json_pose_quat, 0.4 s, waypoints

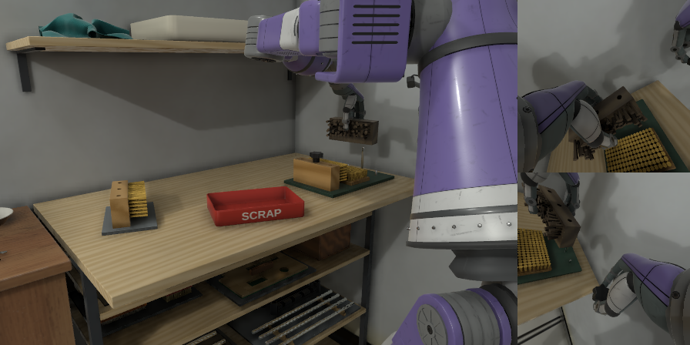R 451 -170 957, 0 0 -100, 95 -31 0, 18, tips 16 23 124, 15 68 125, 7 44 63, -10 42 56. L 607 -14 978, 1 0 -100, -65 76 0, 60, tips 16 -10 125, 21 -85 125, 4 -85 125, -12 -85 121. Base. Camera -598 416 1158, 96 -11 -26, -12 -99 -1
{"right": {"position": [0.451, -0.170, 0.957], "rotation": [0.001, 0.810, 0.586, -0.001], "gripper": 0.018, "thumb": [0.016, 0.023, 0.124], "index": [0.015, 0.068, 0.125], "middle": [0.007, 0.044, 0.063], "ring": [-0.010, 0.042, 0.056]}, "left": {"position": [0.607, -0.014, 0.978], "rotation": [0.004, -0.349, 0.937, 0.000], "gripper": 0.060, "thumb": [0.016, -0.010, 0.125], "index": [0.021, -0.085, 0.125], "middle": [0.004, -0.085, 0.125], "ring": [-0.012, -0.085, 0.121]}, "base": [0.000, 0.000, 0.000]}

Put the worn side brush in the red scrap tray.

{"right": {"rotation": [0.002, 0.810, 0.586, -0.001], "gripper": 0.003, "thumb": [0.018, 0.043, 0.119], "index": [0.018, 0.048, 0.119]}, "left": {"position": [0.505, 0.119, 0.977], "rotation": [-0.001, -0.530, 0.848, 0.002], "gripper": 0.045, "thumb": [0.015, -0.046, 0.116], "index": [0.020, -0.063, 0.123], "middle": [0.004, -0.072, 0.123], "ring": [-0.013, -0.080, 0.122]}}
